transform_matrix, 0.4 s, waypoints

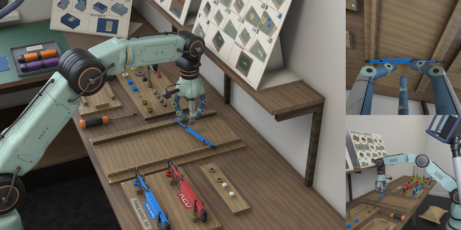R 598 135 74, 0 -1 -100, 27 96 -1, 32, tips 0 -23 146, 21 12 147, -21 12 147. Base. Camera 73 -1149 952, 29 80 -53, 93 -36 -4
matrix: -0.963 0.270 0.004 0.598 0.270 0.963 -0.010 0.135 -0.007 -0.008 -1.000 0.074; gripper: 0.032; thumb: 0.000 -0.023 0.146; index: 0.021 0.012 0.147; middle: -0.021 0.012 0.147
base: 0.000 0.000 0.000

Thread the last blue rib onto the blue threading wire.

matrix: -0.963 0.271 0.004 0.594 0.271 0.963 -0.009 0.133 -0.007 -0.008 -1.000 0.023
